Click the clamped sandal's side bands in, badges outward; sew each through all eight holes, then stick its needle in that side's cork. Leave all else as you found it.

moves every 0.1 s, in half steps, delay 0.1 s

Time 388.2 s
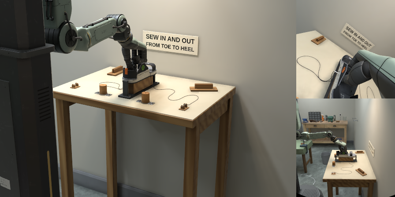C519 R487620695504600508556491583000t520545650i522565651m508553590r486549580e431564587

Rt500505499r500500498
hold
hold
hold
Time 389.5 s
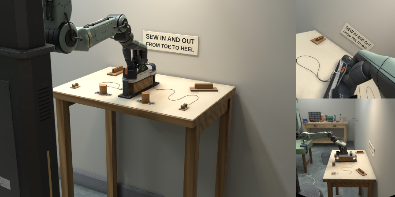C519 R487620695504600508556491583000t519546649i522563650m508553587r486549577e431564587

R503500499
hold
R500500500
hold
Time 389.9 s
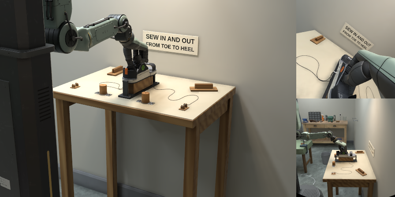C519 R488620695504600508556491583000t519546649i522563650m508553587r486549577e431564587

hold
hold
hold
hold
R505498496503502499500
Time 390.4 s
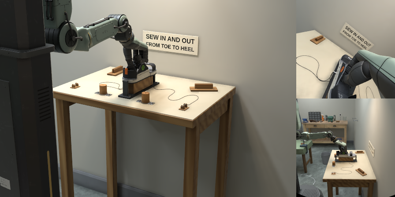C519 R488620695504600508556491583000t519546649i522563650m508553587r486549577e431564587

R511498492
R512498491
R514496492
hold
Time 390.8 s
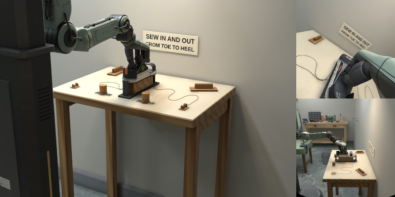C519 R490619694505599510556490582000t519546649i522563650m508553587r486549577e431564587

hold
hold
hold
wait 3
R500498500
